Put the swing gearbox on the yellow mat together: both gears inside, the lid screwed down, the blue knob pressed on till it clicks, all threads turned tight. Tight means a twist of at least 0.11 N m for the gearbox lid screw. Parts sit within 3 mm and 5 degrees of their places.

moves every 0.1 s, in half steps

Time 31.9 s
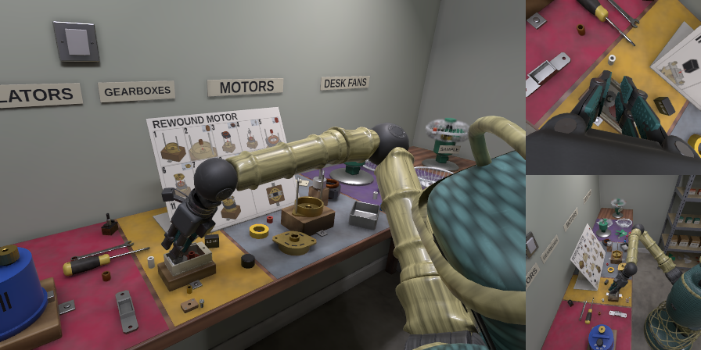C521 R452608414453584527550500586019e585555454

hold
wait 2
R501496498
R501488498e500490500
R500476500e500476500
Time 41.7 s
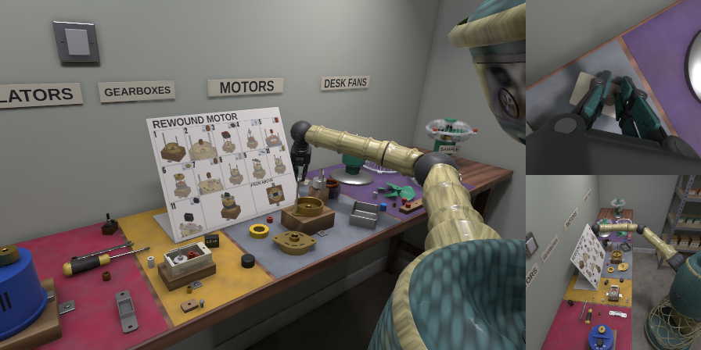C521 R547622573509591540598500478019e629576466

R512460495500498500500
R519442489500496500500
R526428484498496499500
R531420471498494499500
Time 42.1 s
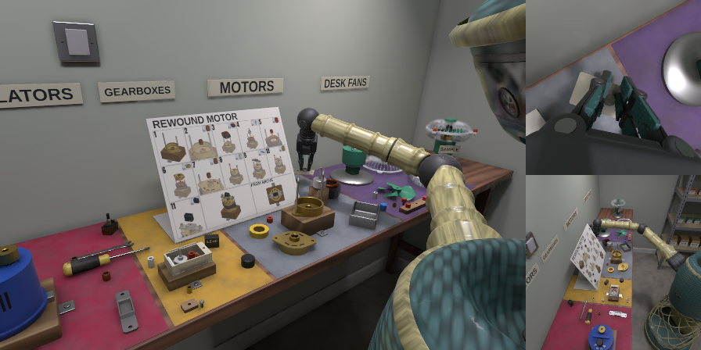C521 R552608571508591540598500481019e632577465

R527418455500492500500
R517420437501492498500
R504426421499492497500
R490434410499490497500
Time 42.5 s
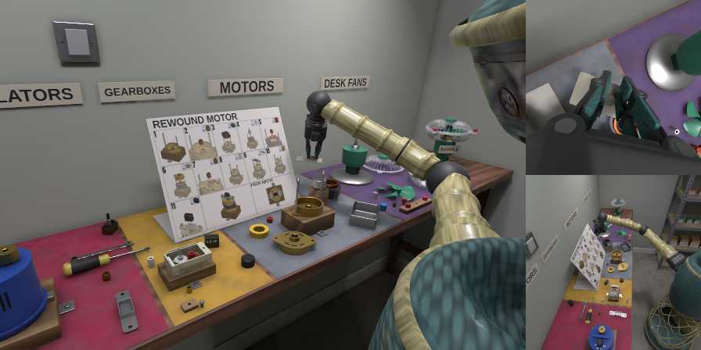C521 R556592557505591541599500488019e638582463

R479444404498488499500
R470452404498488499500
R465460406496490498500
R461468409496490498500
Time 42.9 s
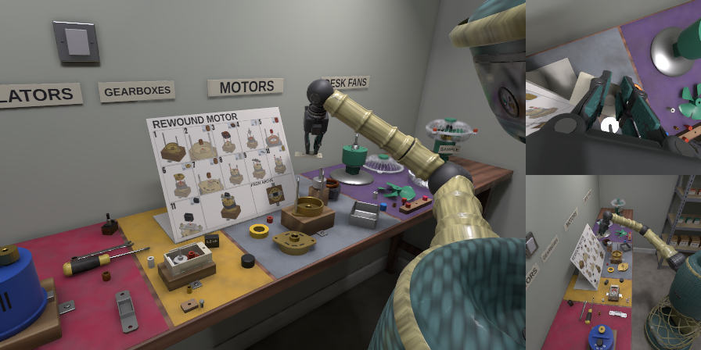C521 R550581537502591541600500496019e640583462

R457474408498488499500
R452478408497488501500
R446480408497486501500
R442484406498486499500
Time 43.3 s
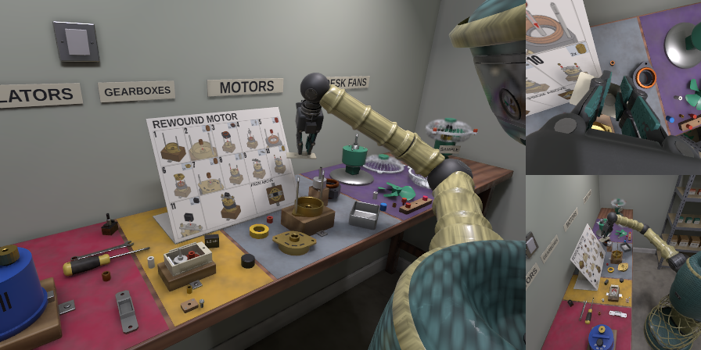C521 R539576517498591541600499506019e639580462

R440490407497486501500e494500504
R437496407497486501500e488500505
R434500408497484501500
R434504413497484501500
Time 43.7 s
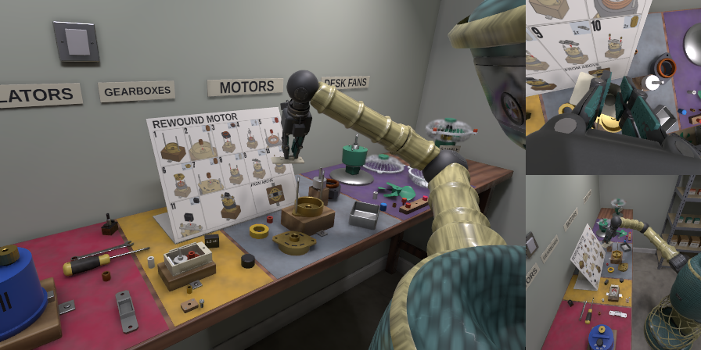C521 R524573495494591541599499516019e634574463

R434508417497482501500
R434514422497482501500
R434518426497482501500
R433520428497482501500
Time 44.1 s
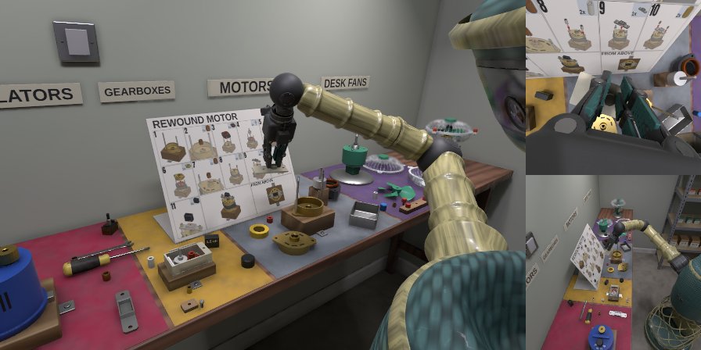C521 R509575478489591540596499529019e628566465

R428518421497482501500
R425516413497482501500
R425516410497482501500
R423516409499482502500
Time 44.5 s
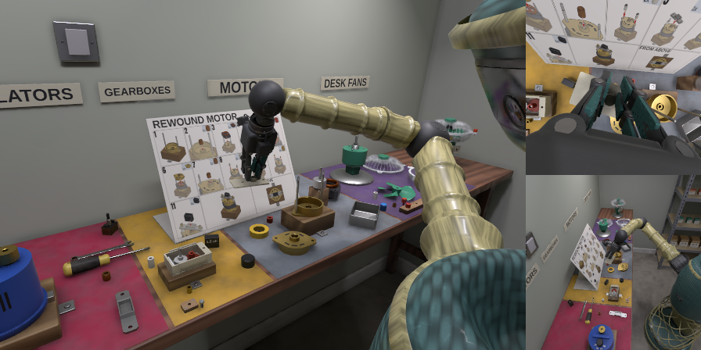C521 R493579460484591537591499541019e617555465

R424518412499480502500
R426520415497480501500
R428522416497482501500
R426522411498484499500e420452493
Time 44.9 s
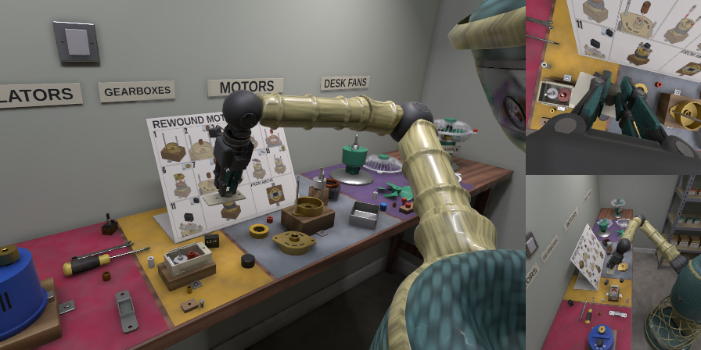C521 R477583442479591535585499553019e603542464

R428522407498484499500e417460491
R432532414499486502500e418464490
R439542426499488502500e424472491
R450550439497490501500e434486493
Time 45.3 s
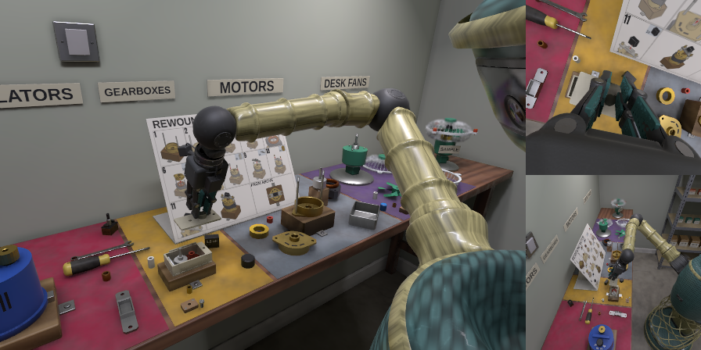C521 R463590425476591533579499561019e584534462

R463552454497492501500
R478548473499494502500
R491540487
R499528493
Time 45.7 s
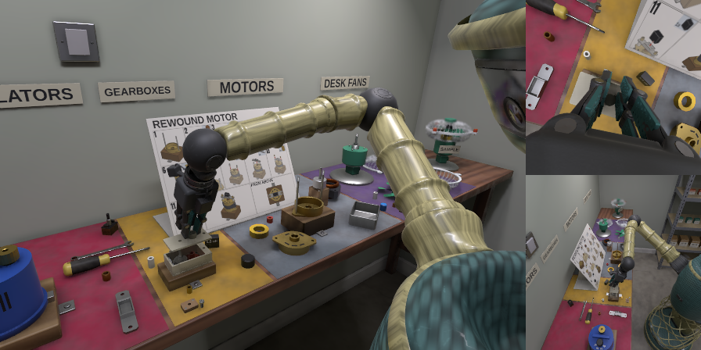C521 R458600420474591532577500563019e576534461

R499514497
R498504499
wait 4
R500498500
hold
R500498500
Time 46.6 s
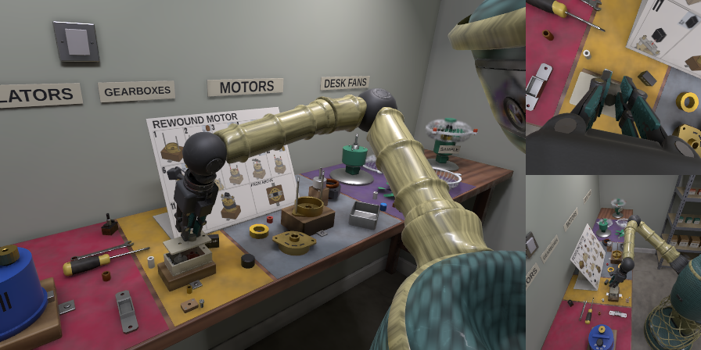C521 R458600420474591531577500563019e576534462

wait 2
R500500500
R498504499
R496508495503500499500
R496510495
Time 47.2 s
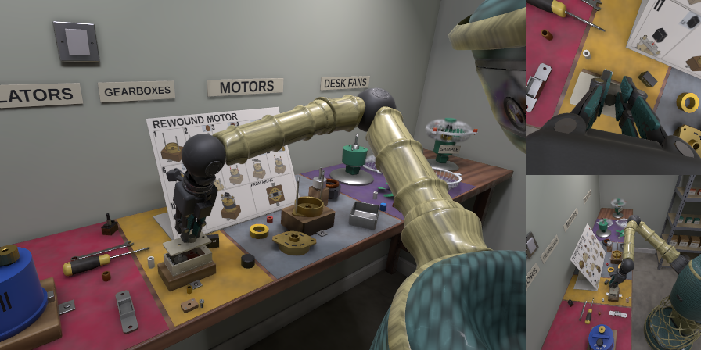C521 R458602420475591532577499563019e575534461

R497510496
R501510498
R502510501496500498500e497512505
R500514500
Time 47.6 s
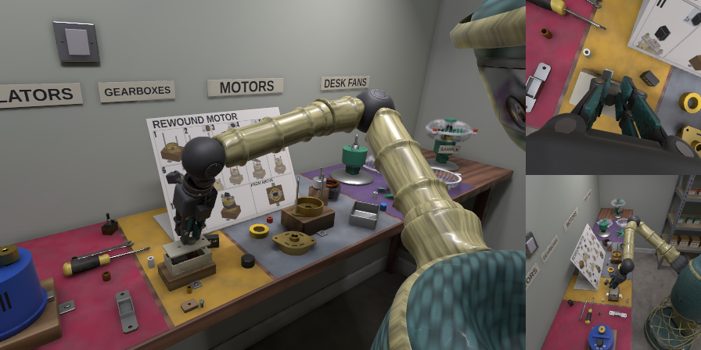C521 R458603420475592531577500563019e575535462

R498500499500500500500
R501498498499500497500
hold
hold
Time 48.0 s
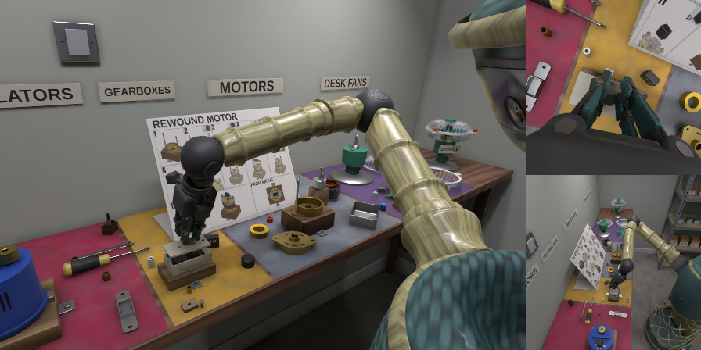C521 R458603420476592530577499563019e575535462

hold
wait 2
R499494497498500499500
R501490498
R501488498
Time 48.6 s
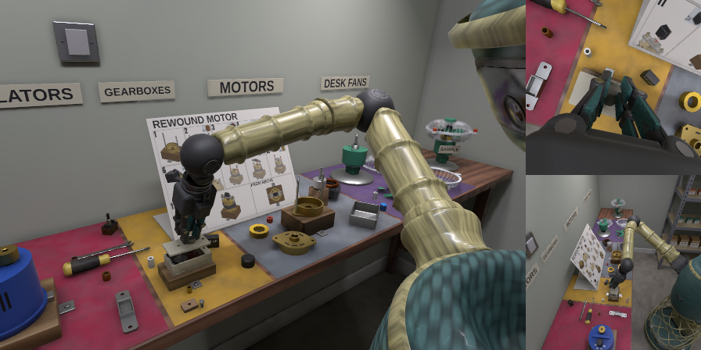C521 R458602419476592530577500563019e575534462

R501488498
hold
hold
hold
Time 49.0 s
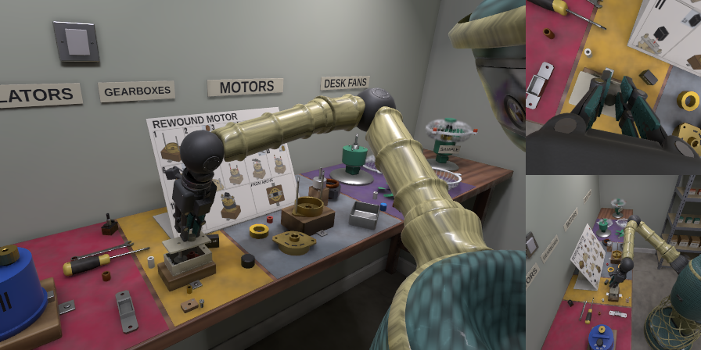C521 R458600419476592530577500563019e575534461

R498502499503500499500
R496506498504498500500
R495508497507498499500
R496510498506498501500
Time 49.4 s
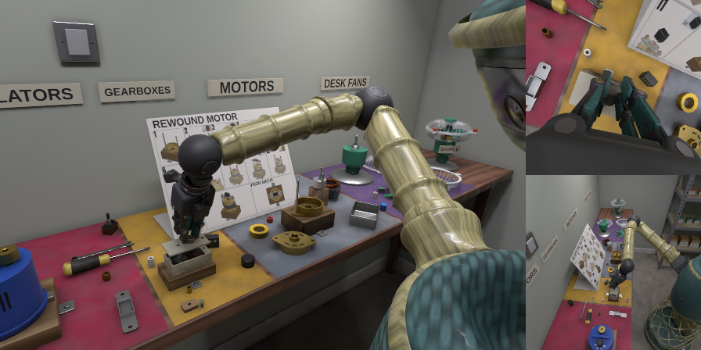C521 R457602419476591533577497564019e573533461

R498510499
R500510500
R500510500499500497500
R499514502497500496500
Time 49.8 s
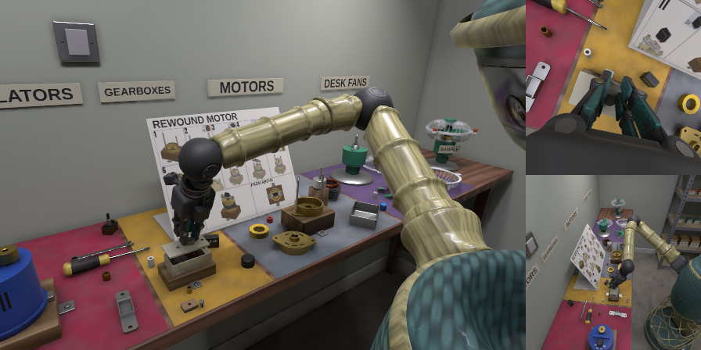C521 R457603419476591533576497564019e573533461

R498500499502500501500
hold
hold
hold
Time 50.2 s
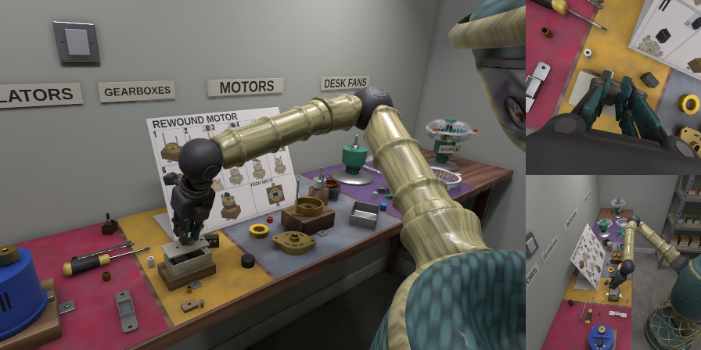C521 R457603419475591534576497564019e573533461

R500500500
hold
hold
R500496500
